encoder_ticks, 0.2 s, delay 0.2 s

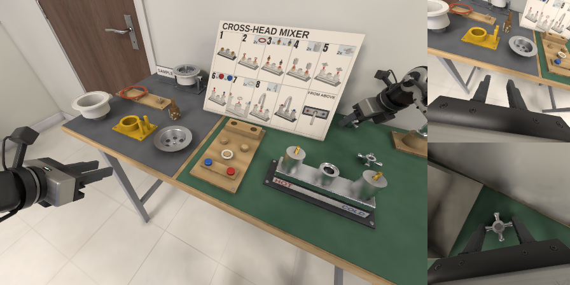R joints 56 47 -33 53 -117 73 -22, 608 -472 19, 45 10 -89, 21 -98 0, 57. L joints 55 94 -82 139 -153 27 55, 395 261 54, 73 -34 -60, -43 -90 -1, 36. Torso joints 371. Base. Head -1 44. Camera 122 -1 398, 72 -1 -69, -2 -100 0
2687,2585,1676,2650,720,2882,1802,57,2679,3122,1113,3631,302,2353,2674,36,371,0,0,2048,2036,2548

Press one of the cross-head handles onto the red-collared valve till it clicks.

2697,2602,1678,2686,732,2915,1804,47,2679,3123,1113,3631,301,2352,2674,36,371,0,0,2048,2036,2548
